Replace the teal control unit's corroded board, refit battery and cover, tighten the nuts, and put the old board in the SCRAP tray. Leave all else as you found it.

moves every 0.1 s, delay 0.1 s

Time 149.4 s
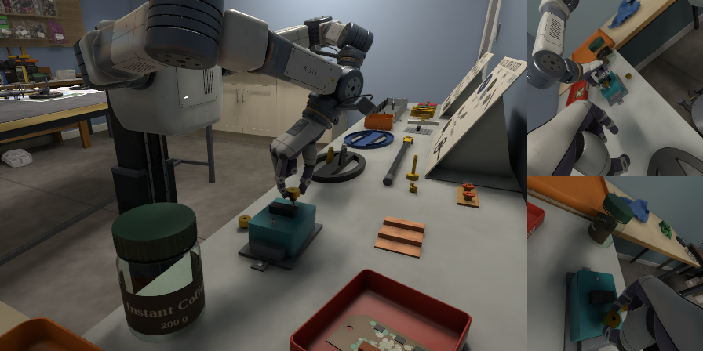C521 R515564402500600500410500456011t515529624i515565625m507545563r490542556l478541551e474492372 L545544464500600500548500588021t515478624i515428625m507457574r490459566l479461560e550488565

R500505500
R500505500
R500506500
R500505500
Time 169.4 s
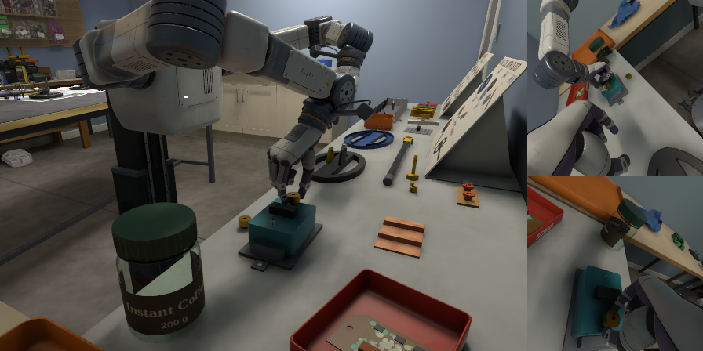C521 R515567402500600500418500443012t515527624i515567625m507543574r490540566l479539560e475492373 L545544464500600500548500588021t515478624i515428625m507457574r490459566l479461560e550488565

Rt501510497i502486497m500500498r500500498l500501498
Rt502517495i503479494m500500497r500500497l501500497
R500500500500503500500t502519494i503478492m500500497r500500497l501500497
R501500501500515500500t502520494i503478492m500500497r500500497l501501497
R501500501500530500500m500500497r500500497l501501497
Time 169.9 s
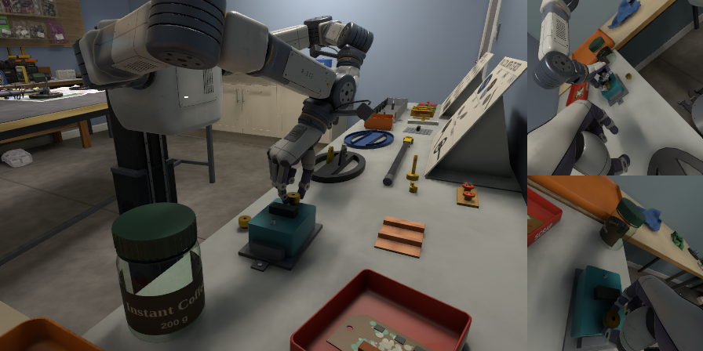C521 R514567402500600500416500445010t515528624i515564625m507543571r490540563l479539557e475492373 L545544464500600500548500588021t515478624i515428625m507457574r490459566l479461560e550488565

R501500500500545500500m500500497r500500497e495508494
R501500500500554500500m500500497r500501497l500500498
R501500500500560500500e484508485
R501500500500561500500m500500497r500501498l500500498
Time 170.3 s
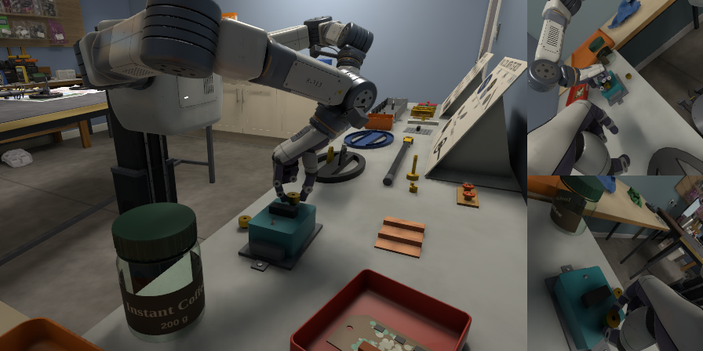C521 R515567402500600500400500504010t515528624i515564625m507543567r490541559l479540553e473495371 L545544464500600500548500588021t515478624i515428625m507457574r490459566l479461560e550488565

R501500500500560500500e472505478
R501500500501560500500
R500500500501561500500m500501498r500501499l500501499e461501475
R500500500500561500500
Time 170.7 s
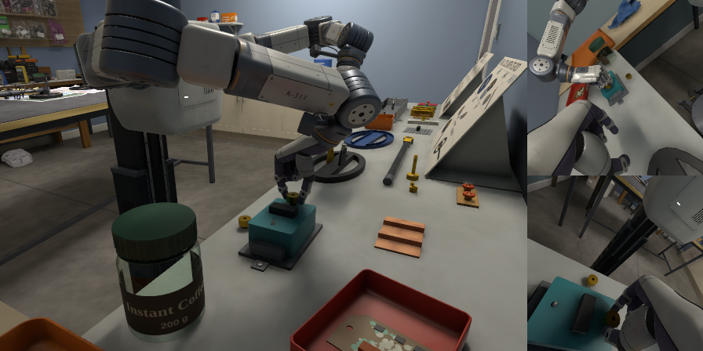C521 R515567403500600500434500575010t515528624i515564625m507544565r490541557l479540552e463498363 L545544464500600500548500588021t515478624i515428625m507457574r490459566l479461560e550488565

R500500499500560500500e453495478
R500500499500561500500i504479493m500501499r499501499l500501499
R500500500500561499500e450490484
R500500500500560499500
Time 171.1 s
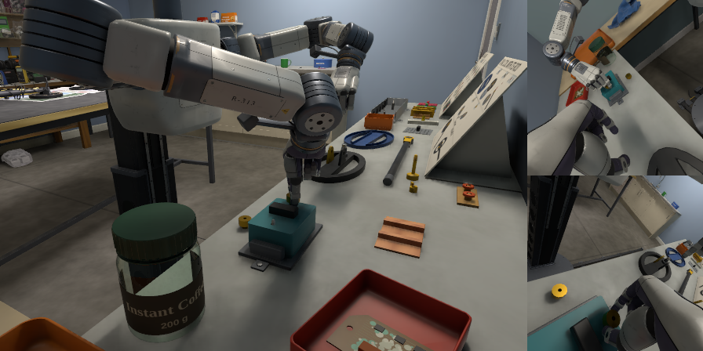C521 R515567402499600500510500600011t515528624i516564625m507545563r490543556l478542551e445497355 L545544464500600500548500588021t515478624i515428625m507457574r490459566l479461560e550488565

R499500500501551499500e466480495
R499500500500542499500
R499500501500538500500
R499500501500534500500
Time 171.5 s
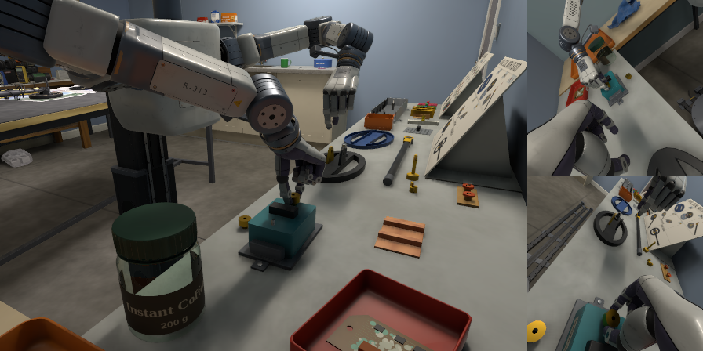C521 R515567402500600500569500572011t514528624i517564626m507545562r490543556l478542551e431490353 L545544464500600500548500588021t515478624i515428625m507457574r490459566l479461560e550488565

R499500501500529500500
R499500501500525500500e501482505
R499500502500524501500e497504498
R499501501500526501500t505520493e493523492
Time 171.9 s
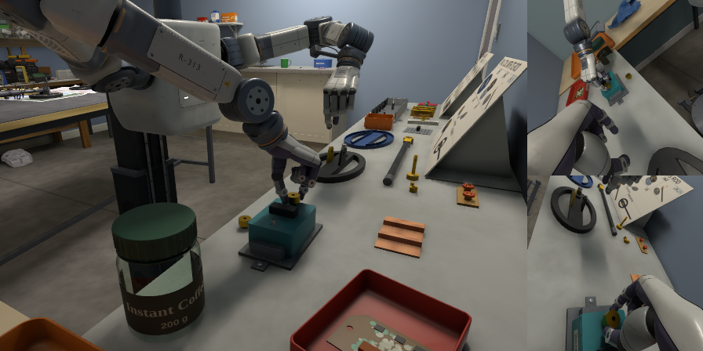C521 R515567402500600501591500540011t513528624i517564626m507545562r490543556l478542551e431479356 L545544464500600500548500588021t515478624i515428625m507457574r490459566l479461560e550488565

R499501501499533501500e496536490
R499501501499542500500e504539492
R499500501499550500500
R500500501499556500500
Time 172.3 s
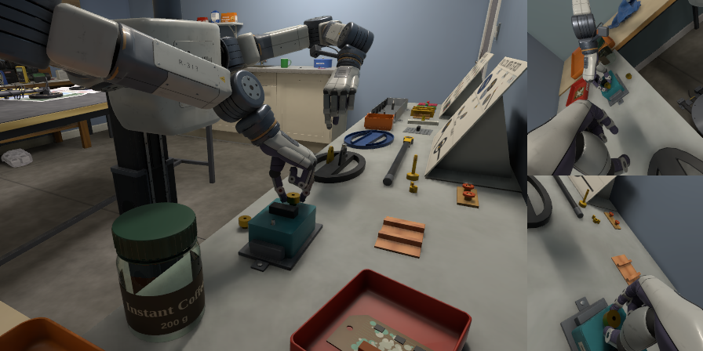C521 R515568402500600501600500494011t514529624i517564626m507545562r490543556l478542551e430490352 L545544464500600500548500588021t515478624i515428625m507457574r490459566l479461560e550488565

R500500501499559500500e554504514
R500500502499561500500
R500500502499561501500t505520494i502479492e561504524
R500501502500561501500
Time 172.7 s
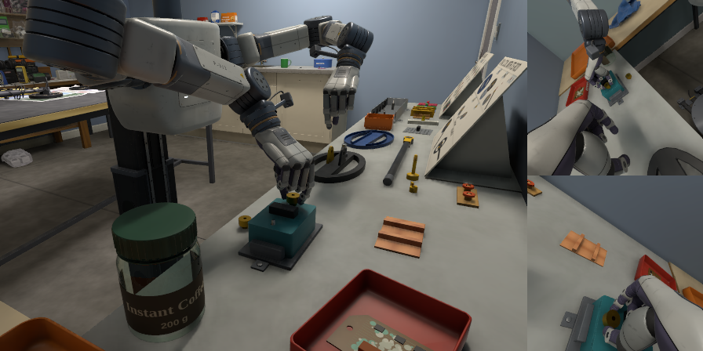C521 R515568402501600501566500425011t515529624i517564626m507545562r490543556l478542551e447494356 L545544464500600500548500588021t515478624i515428625m507457574r490459566l479461560e550487565

R500501502500560502500e550499530
R500500502500560502500e543485531
R501500502499554502500e536477531
R501500502499541502500e524482523
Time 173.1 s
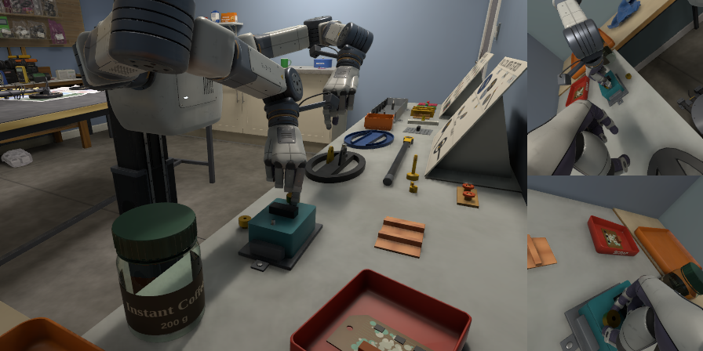C521 R515568402501600501492501400011t515528624i515564625m507545562r490543556l478542551e466493366 L545544464500600500548500588021t515478624i515428625m507457574r490459566l479461560e550488565

R500500502500528501500e515485517
R500500501500522501500e510489512
R500501502500520501500e510481516
R500502504501519502500e515455535
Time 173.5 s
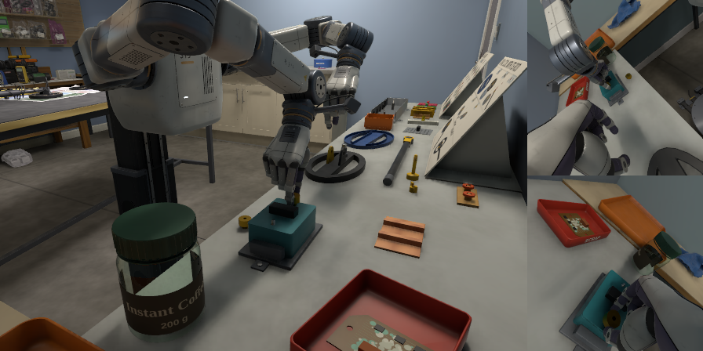C521 R515568402501600500455500411011t513529624i516564625m507545562r490543556l478542551e473487373 L545544464500600500548500588021t515478624i515428625m507457574r490459566l479461560e550488565

R501500501500500500500t509520494e500500500
hold
hold
hold
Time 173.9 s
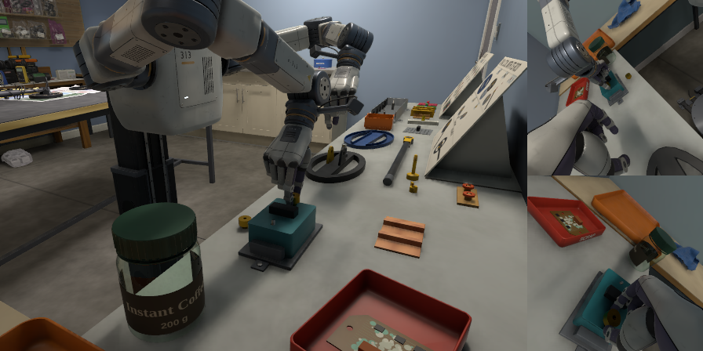C521 R515567402501600500452500412011t514529624i516565626m507545562r490543556l478542551e474485374 L545544465500600500548500588021t515478624i515428625m507457574r490459566l479461560e550488565

hold
Rt507519494i503480493
R500500500500498501500t503509498i501490497
R500500500500494501500t500499500i500499500
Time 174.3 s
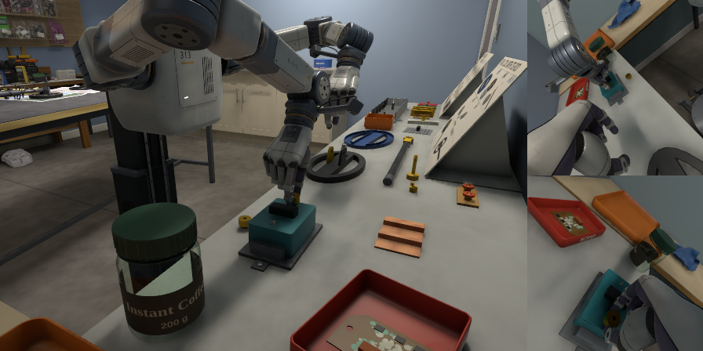C521 R515568402501600500452500412011t514529624i516565625m507545562r490543556l478542551e474485374 L545544464500600500548500588021t515478624i515428625m507457574r490459566l479461560e550488565

R501500501500484501500t500498500i500502500
R500501501501472500500t500496500i500504500
R500500501501459500500t501495500i500505500m500499503r500499502l500499502
R499500500500453500500t501496500m500498507r500499504l500499503e480488487
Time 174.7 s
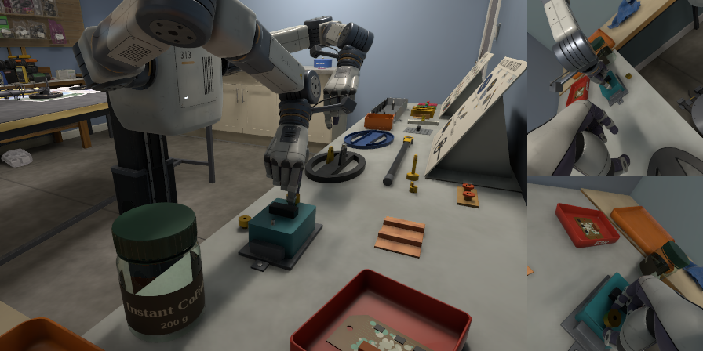C521 R515568403500600500477500403017t514525624i515569626m507545562r490543556l478542551e473484373 L545544464500600500548500588021t515478624i515428625m507457574r490459566l479461560e550488565

R500499500500454500500m500498507l501498506
R499500500500462500500m499499507r500499506l501499503
R500500501500477500500m499500505
Rm500500502r500499504l500500502
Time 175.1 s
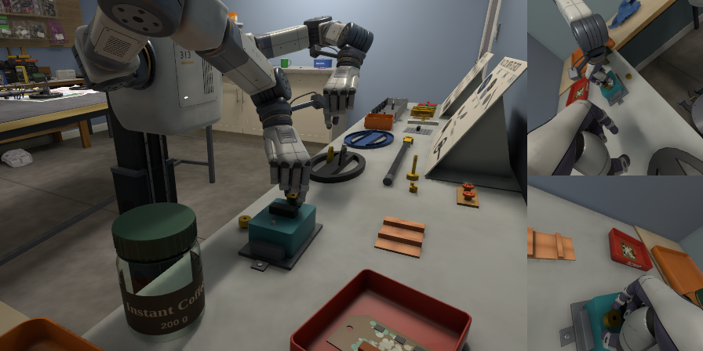C521 R515568402499600500534500406020t514522624i515572626m506543571r490541562l478540556e464481368 L545544464500600500548500588021t515478624i515428625m507457574r490459566l479461560e550488565

Ri500499500m500501502r500500502
Rr500500502
Rl501500502
Rt501504501i500494500l501499502
hold
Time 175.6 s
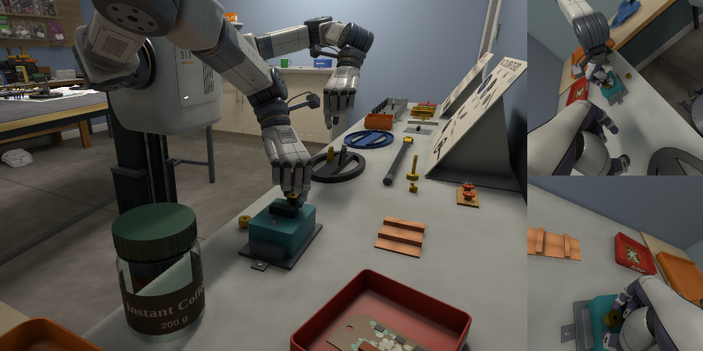C521 R515568403499600500537500407020t514522624i515571626m506544574r490541566l478540558e463481367 L545544464500600500548500588021t515478624i515428625m507457574r490459566l479461560e550488565

Rt501505500i500493499
R500500500t500506500i500498500
Rt500506500
Rt500500499i500498500
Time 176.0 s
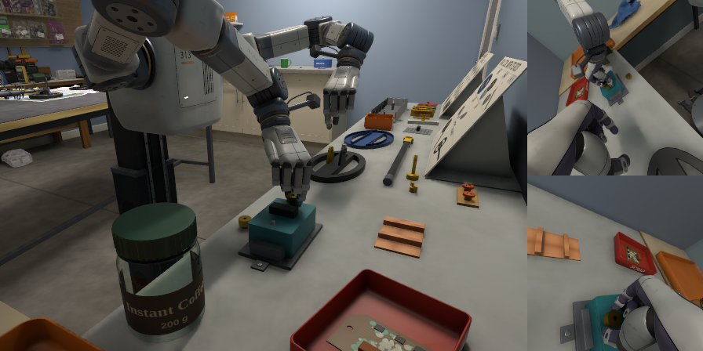C521 R515568403499600500537500407012t515528625i515567626m506544574r490540566l479539559e463481367 L545544464500600500548500588021t515478624i515428625m507457574r490459566l479461560e550488565

Rt500508498i501488497m500500499r500500499l500500499
Rt501517494i503479493m500500497r500500497l501500498
Rt502523492i504474490l501501497
Rm500500497r500500497
R500499500500504500500t502523492m500500497r500500497l501500497
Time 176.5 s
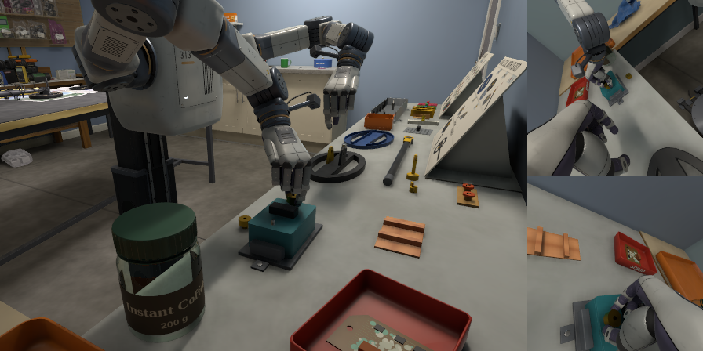C521 R515568402499600500537500407009t515530624i515565625m506544571r490540563l479539557e463481367 L545544464500600500548500588021t515478624i515428625m507457574r490459566l479461560e550488565

R499499500500511500500m500500497r500500497l500500498e507499506
R499500500500519500500t503523492m500500497r500500497l500500498
R499500500500525500500m500500497r500501497l500501498
R499500500500524500500
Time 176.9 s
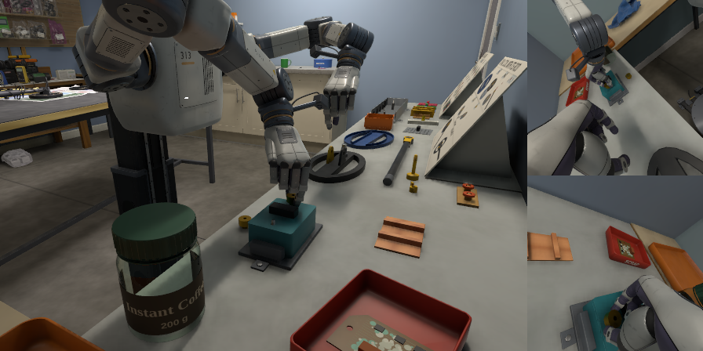C521 R515568403500600500521500402009t512530624i515565625m506544567r490540560l479540554e465481369 L545544464500600500548500588021t515478624i515428625m507457574r490459566l479461560e550488565

R498500499500519500500t507523492m500500497r500501497l500501498
R498500499500513500500
R499500500500498500500
Rt508524491m500501498r500501499l500501499
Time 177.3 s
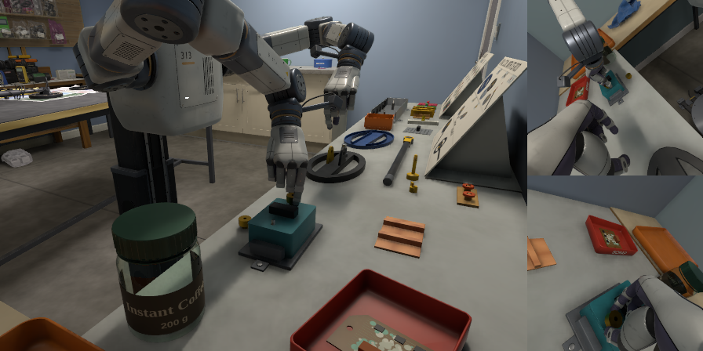C521 R515568402500600500498500400010t512529624i515564625m506544564r490541557l478541552e469483371 L545544464500600500548500588021t515478624i515428625m507457574r490459566l479461560e550488565

hold
hold
hold
Rt503518494i503482494r500501500
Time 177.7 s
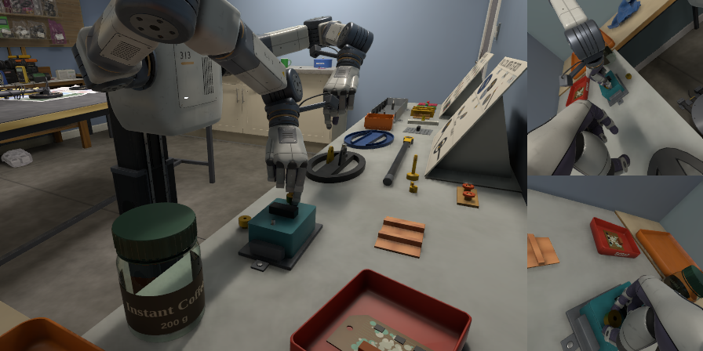C521 R515568402500600500505500400010t515530624i515565625m506545562r490542556l478542551e468483370 L545544464500600500548500588021t515478624i515428625m507457574r490459566l479461560e550488565

Rt501506499i501494499r500501500
Rt500499500i500501500r500499500
Rt500497500i500503500r500499500
Rt500495500i500504500
Rt500494500i500505500m500499505r500499504l500498504
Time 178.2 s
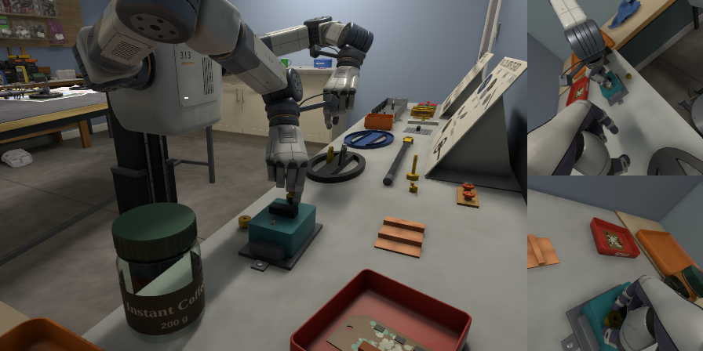C521 R515568402500600500505500400014t515527624i515568625m506545562r490542556l478542551e468483370 L545544464500600500548500588021t515478624i515428625m507457574r490459566l479461560e550488565

Rt500496500i500503500m500499506l500499503
Rm500500507r500499507l501498506
R500499500m500500506l501499504
R500497500m500500502r500500504l500500503
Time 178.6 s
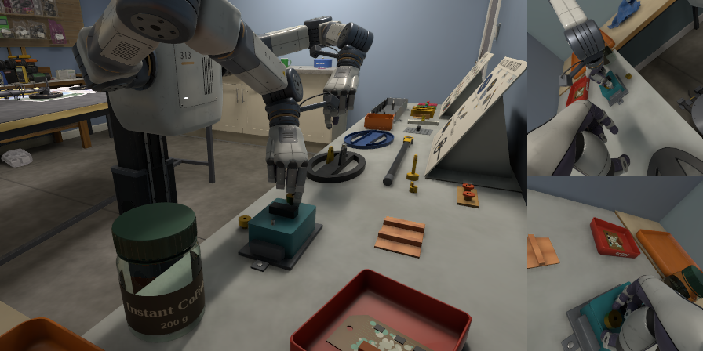C521 R515568402500600500505500400020t515522624i515571626m506544570r490540562l478539556e468483370 L545544464500600500548500588021t515478624i515428625m507457574r490459566l479461560e550488565

R500494500m500500502l500500502
R499489500500499500500m500500502r500500502
R499485500500497500500
R498483500500490500500m500500502l500500501
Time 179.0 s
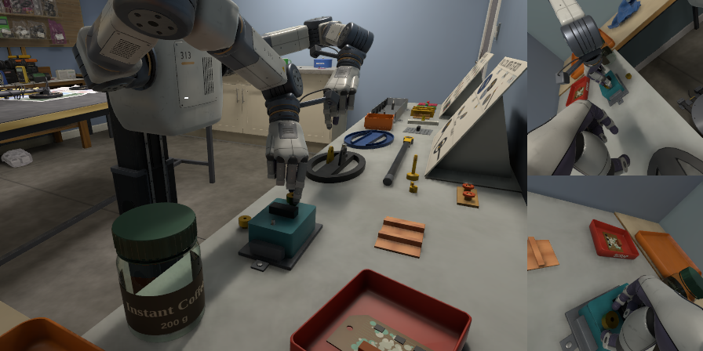C521 R515565402500600500506500400020t515522624i515572626m507544573r490540566l478539559e467482370 L545544464500600500548500588021t515478624i515428625m507457574r490459566l479461560e550488565

R496483501500481500500e482486493
R493487501500469500500e472487486
R490490501500458500500e461491480
R488494501500450500500e449498473
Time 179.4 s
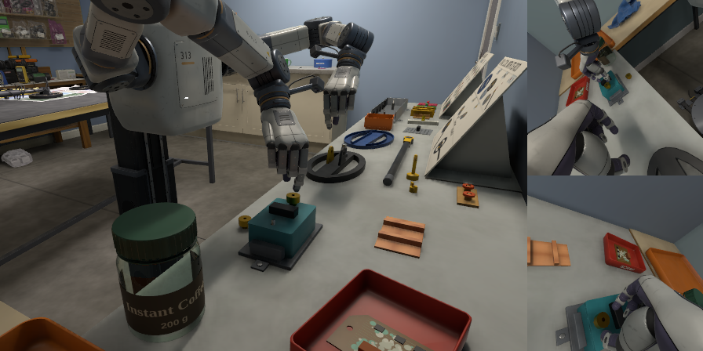C521 R513559403500600500535500406020t515522624i515572626m507544574r490540566l478539560e461477367 L545544464500600500548500588021t515478624i515428625m507457574r490459566l479461560e550488565

R487496501500447500500e440504471
R487496502500445500500e433518470
R487496502500445499500e428524473
R488496501500448499500e434524481
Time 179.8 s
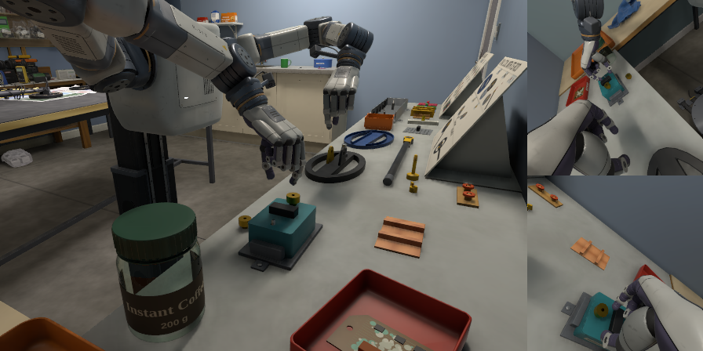C521 R509557404499600500588500452020t515522624i515572626m507544574r490540566l478539560e439478358 L545544464500600500548500588021t515478624i515428625m507457574r490459566l479461560e550488565

R489497500501451499500e445517490
R490499501501455500500e459510495
R491502501501460500500
R492504501500463500500e484512498
